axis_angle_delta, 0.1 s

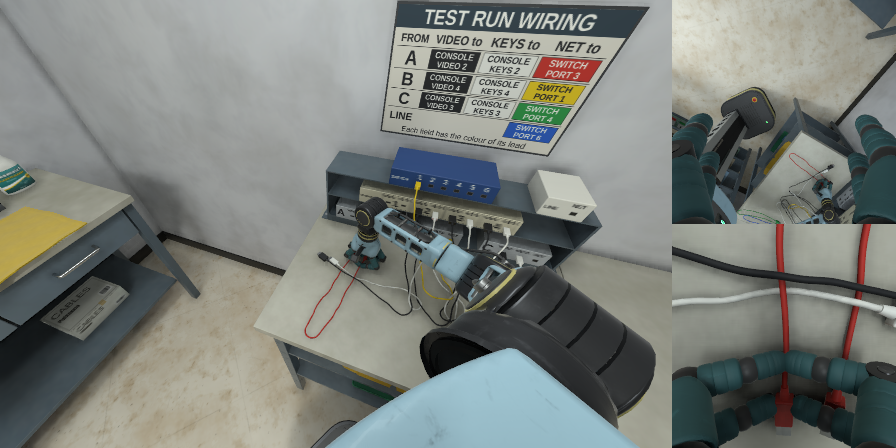R 432 -409 -8, -1 4 -100, 92 38 1, 0, tips 19 -5 109, 19 6 109, -19 12 106, -19 -12 108. L 500 277 574, 0 0 -100, 91 -43 0, 112, tips 19 66 131, 19 -66 131, -19 -66 131, -19 66 131. Base. Head -38 45. Camera 117 -50 647, 56 -44 -71, -62 -79 0

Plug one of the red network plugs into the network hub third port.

right position: 0.0 0.0 -0.1; rotation: 0.18 0.98 -0.07 0.3; gripper: 0.0; thumb: 0.0 1.2 -1.1; index: 0.0 -1.8 -1.7; middle: 0.0 -1.5 -1.2; ring: 0.0 1.7 -1.5
left position: 0.0 0.0 0.0
